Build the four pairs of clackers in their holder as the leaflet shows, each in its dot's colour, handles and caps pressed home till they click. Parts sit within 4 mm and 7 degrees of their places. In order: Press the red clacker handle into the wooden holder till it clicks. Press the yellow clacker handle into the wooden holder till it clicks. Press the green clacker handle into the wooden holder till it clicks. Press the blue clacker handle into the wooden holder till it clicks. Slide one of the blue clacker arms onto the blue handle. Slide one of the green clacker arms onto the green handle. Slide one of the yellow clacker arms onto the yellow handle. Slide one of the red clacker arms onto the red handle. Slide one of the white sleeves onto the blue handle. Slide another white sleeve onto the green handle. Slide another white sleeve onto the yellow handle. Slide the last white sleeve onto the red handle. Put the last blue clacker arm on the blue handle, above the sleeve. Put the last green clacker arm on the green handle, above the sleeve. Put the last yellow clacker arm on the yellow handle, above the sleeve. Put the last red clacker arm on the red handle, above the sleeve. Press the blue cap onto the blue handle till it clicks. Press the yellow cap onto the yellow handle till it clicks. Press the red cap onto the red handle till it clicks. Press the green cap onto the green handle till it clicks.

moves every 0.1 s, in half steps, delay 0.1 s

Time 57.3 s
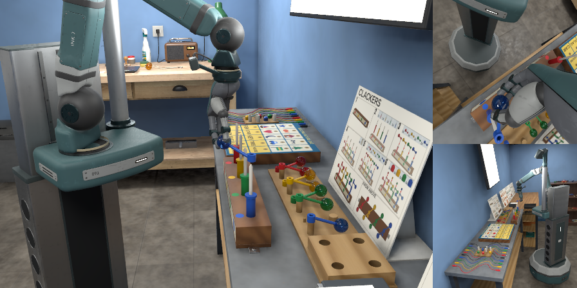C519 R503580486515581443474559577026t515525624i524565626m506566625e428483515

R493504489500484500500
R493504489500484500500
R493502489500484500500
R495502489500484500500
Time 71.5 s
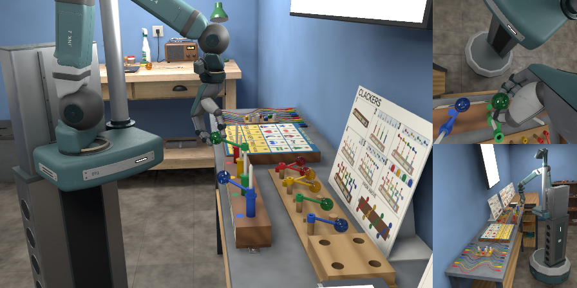C519 R499585505541583461436556552026t516526624i524568625m506565625e421482519

R500518500
R498514501500498500500
R498508499
hold
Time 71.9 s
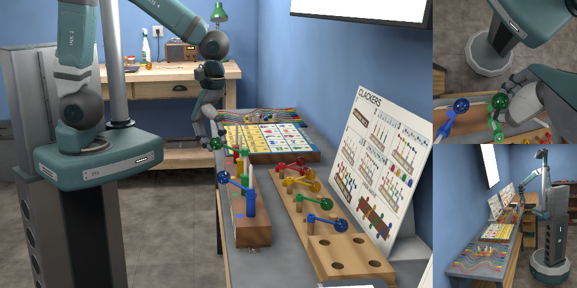C519 R499588505541583461436556552026t516526624i524568625m506565625e423483518

R500500500
hold
R500502500
R500510500
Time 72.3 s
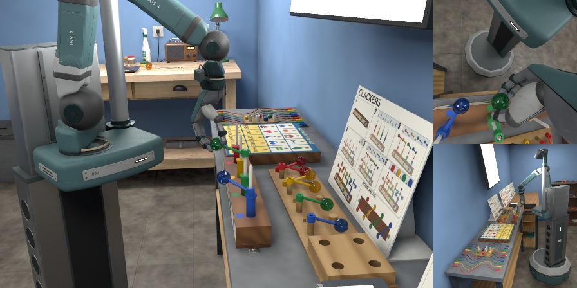C519 R499588505541583461436556552026t516526624i524568625m506565625e423483518

R500520500
R500532500
R498540501
R498544499
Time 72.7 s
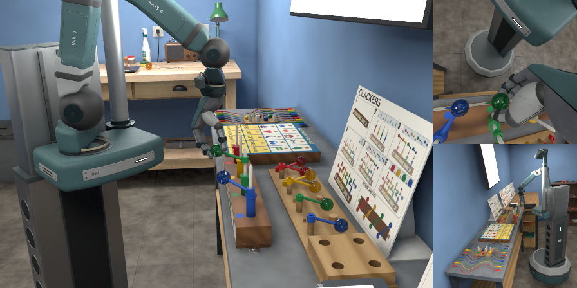C519 R499594505541583461436556552026t516526624i524568625m506565625e426483518

R498542499t500520494i499488496m500491497
R496532501500502500500t501523493i498487496m500490496
R495522504499506498500t501526492i498485496m500489496
R496512509499514496500i498486496
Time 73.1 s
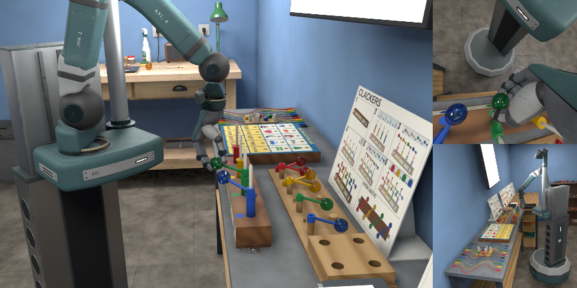C519 R499602505541582461436556553025t515526624i524567625m506565625e431484518

R498504517498524494500
R504500528498538494500
R509500535498550494500
R511500534499554496500
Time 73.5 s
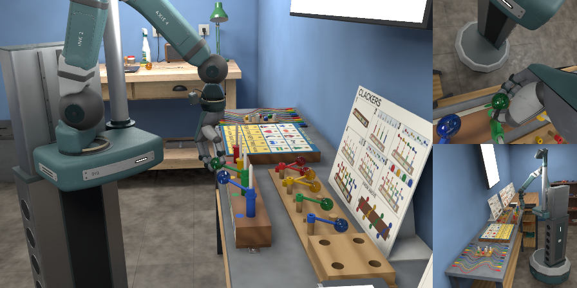C519 R499603509535580451452560564025t515526624i524567625m506565625e432484519

R514500529499548498500
R512500522500536500500
R508500514500522500500
R504498507500510500500
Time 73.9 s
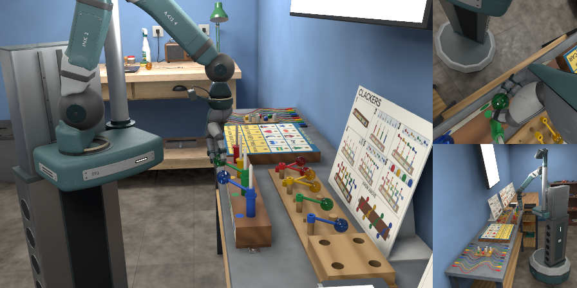C519 R501603514519580443475560576025t515526624i524567625m506565625e435485520

hold
R498500501
hold
Rt501520495i498489497m500492497
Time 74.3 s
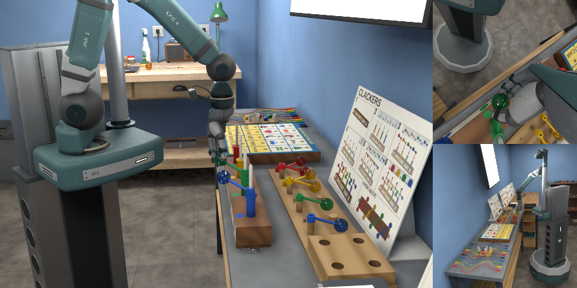C519 R502603515517580442477560577025t515526624i524567625m506565625e436485520

Rt500507499i499496499m500497499
Rt500499500i500501500m500501500
Rt500497500i500503500m500503500
Rt500496499i500505500m500505500
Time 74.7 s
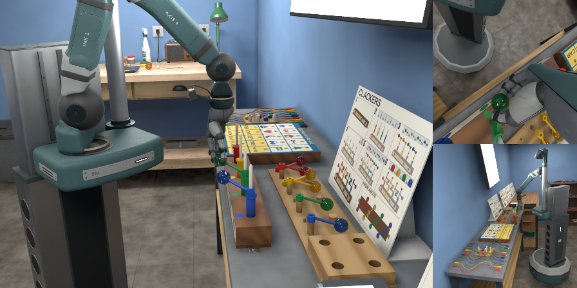C519 R501603515517580442477560577028t515524624i524568625m506566625e436485520

Rt500484500i500518500m500519500
Rt500483500i500517500m500521500
Rt500488500i500512500m500515500
hold
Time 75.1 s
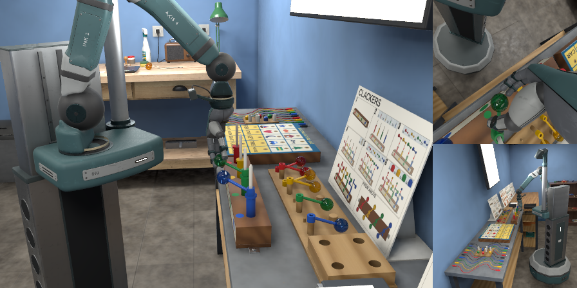C519 R501603515517580442477560576060t515509624i524585625m506584625e436485520

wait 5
R500498500
R498490507500498500500
R496478518
R499466534500504500500
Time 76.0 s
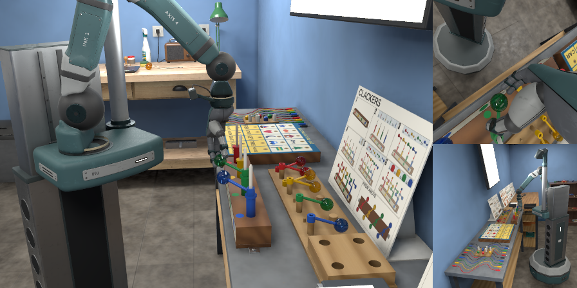C519 R501602515518580442477560576064t515507624i524586625m506587625e435485521

R506458546500516500500
R526460557500538500500
R542468563501558502500
R554478560501568502500
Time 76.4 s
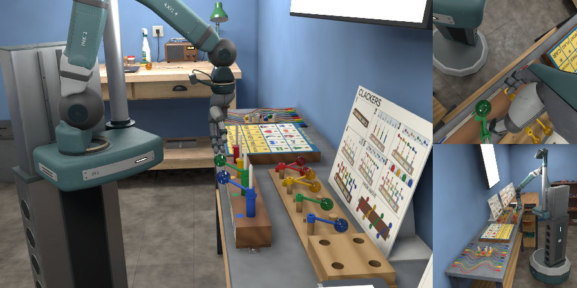C519 R503594525510580441487560579064t515507624i524586625m506587625e433484522

R557486551500572500500
R559494540500574500500
R561500533500574500500
R565508526499574498500
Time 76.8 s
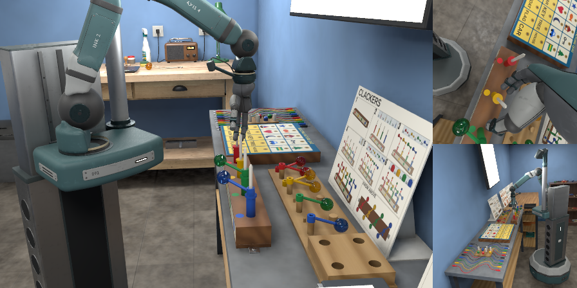C519 R513590536478580444528561575064t515507624i524586625m506587625e445488526

R566512521501576498500
R568516513501576498500
R571522508501574498500
R575528502501574498500
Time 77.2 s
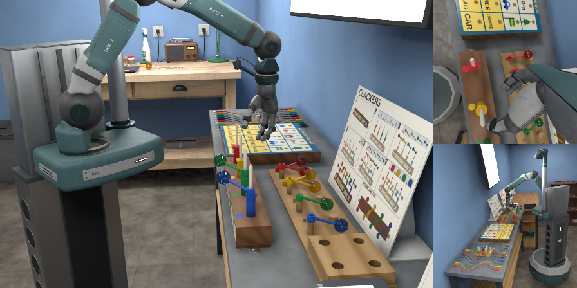C519 R527592542452580463563561548064t515507624i524586625m506587625e457495528

R577532500501574498500
R579536493501574498500
R580540490501574498500
R582542488501574498500
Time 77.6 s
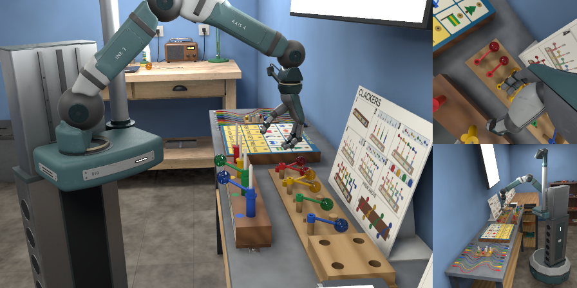C519 R543599543440580494580560508064t515507624i524586625m506587625e470505528

R584544488501574498500
R579542487500568500500
R570538489500562500500
R550528493500546500500
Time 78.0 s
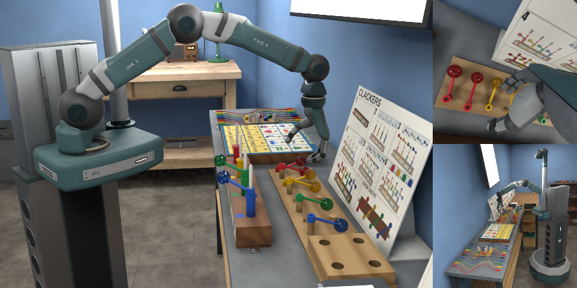C519 R560607542445580525572560467064t515507624i524586625m506587625e483519526

R530518496500528500500
R514508496499514498500
hold
hold
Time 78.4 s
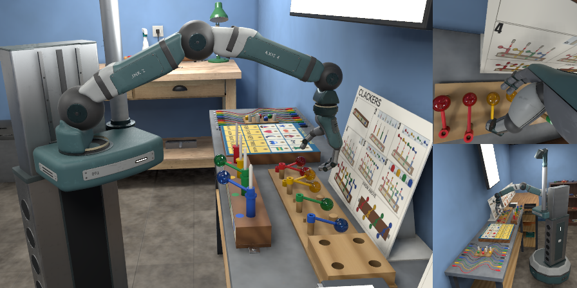C519 R568612542453580538562561450064t515507624i524586625m506587625e488527526

R500500500
hold
Rt500507500i500495500m500495500
R500506500
R500518500i500495500m500495500
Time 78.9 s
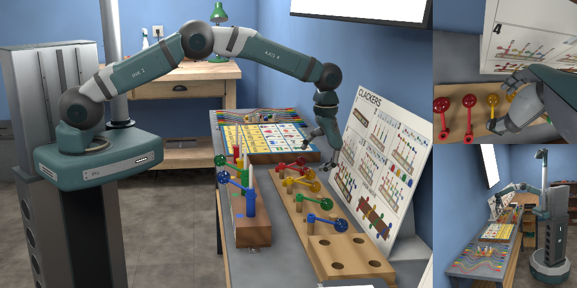C519 R568612542453580538562560450059t515510624i524584625m506585625e488527526

R498532501t500505500i500495500m500495500
R498542501t500504500i500495500m500495500
R496548501500498500500t500504500i500495500m500495500
R496546501t500503500i500495500m500495500
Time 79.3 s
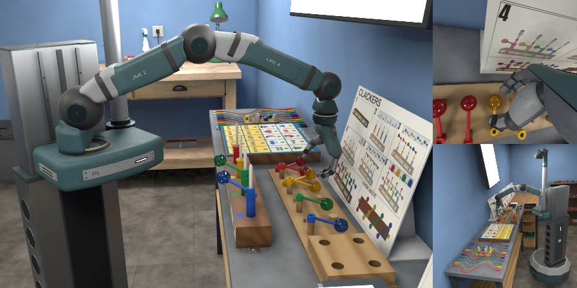C519 R568619542453580538562560450047t515516624i524578625m506578625e489529526

R495536504t500504500i500495500m500495500
R493524506i500495500m500495500
R495510504t500504500i500495500m500495500
Rt500503500i500495500m501495500
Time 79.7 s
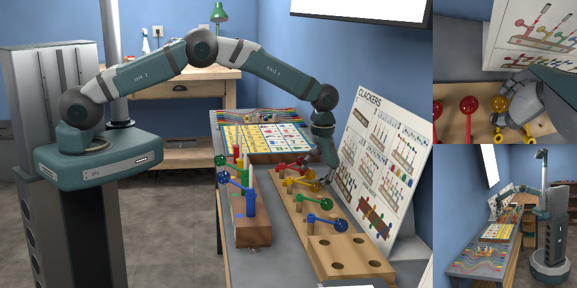C519 R567626543453580537562560450037t515520624i524572626m506572625e490532527

Rt500504500i500495500m501495500
Ri500495500m500495500
Rt500504500i500497500m500495500
Rt501509498i499495498m500495498
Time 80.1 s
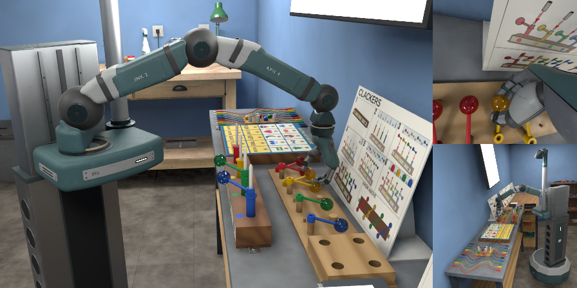C519 R567626542453580537563560450030t515522624i524567626m507568626e490532527

Rt502519495i499491497m500491496
Rt502521494i499489496m499490495
Rt502522494i498488497m499489496
R501498502t502524493i498487496m499488495
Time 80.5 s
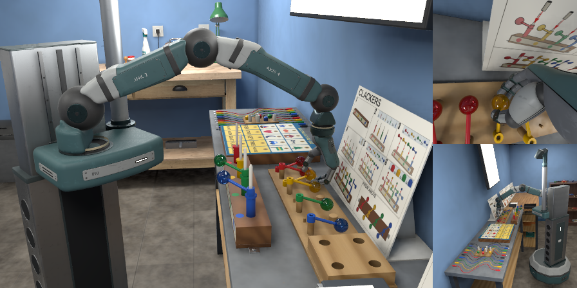C519 R567626542453580537563560450027t515525624i524567625m506567625e490532527

R501486502t502524492i498487496
R498472501500498500500t503526492i498484496m500486495
R494460500500492500500
R489454497500484500500
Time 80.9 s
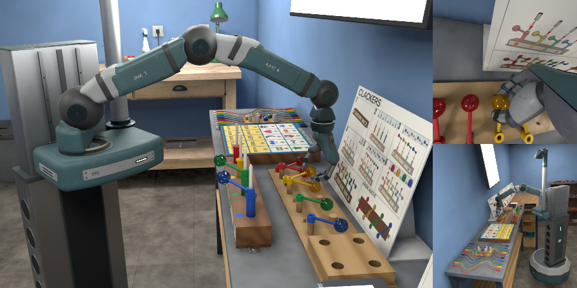C519 R567623543452580537563560451026t515525624i524566625m506566625e489530527

R474446497500466500500
R457442495499446498500
R445440494499434498500
R436438495499428498500
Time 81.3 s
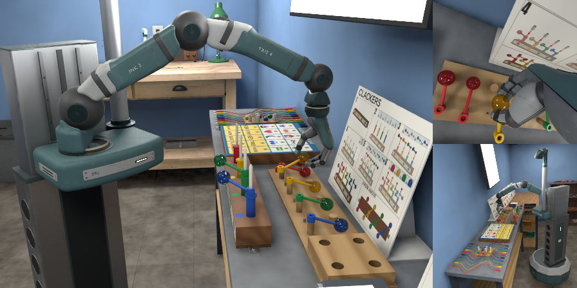C519 R560611541445581521576559472026t515525624i524566626m506566625e484521526

R431440496499426498500
R427440497498426499500
R423442498498426501500
R421444501498426501500
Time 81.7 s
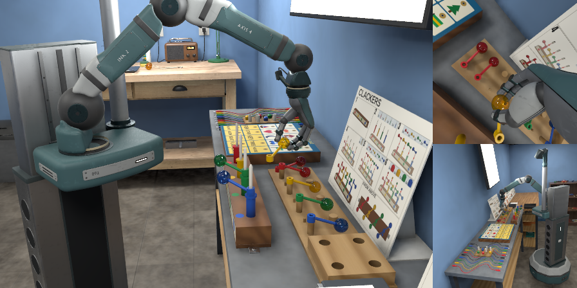C519 R545598539444582489581557515026t515525624i524566626m506566625e472506526

R418448504498426501500
R417450506498426501500
R417456508497426503500
R420462510497428503500
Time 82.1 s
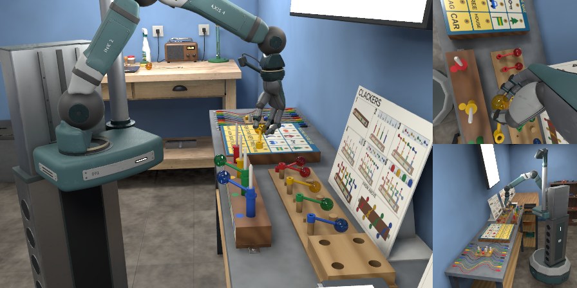C519 R528588539459582460561557554026t515525624i524566626m506566625e456494527

R422470511497428505500
R425476512497426505500
R428484516497426505500
R432488517497428505500
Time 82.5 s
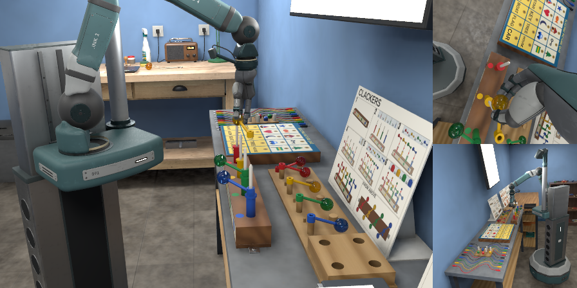C519 R513582541485580443523559577026t515525624i524566626m506566625e441487526

R440494514497432505500
R449498512499440504500
R465500509499456504500
R479500506499474502500
